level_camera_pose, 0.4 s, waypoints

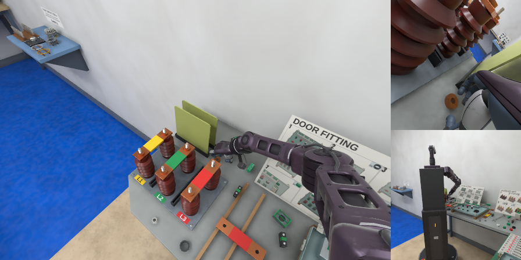R 107 696 440, 3 100 7, -91 0 41, 24, tips 13 14 90, 13 65 91, 5 36 62, -8 34 55, -18 33 50. Base. Head -9 49. Camera 715, 0 75 66, 100 0 0
R527674360503600507409500541024t500500500i500500500m500500500r500500500l500500500 B500500500 E500500

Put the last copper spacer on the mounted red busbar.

R525674362506598519404500529025t501500500
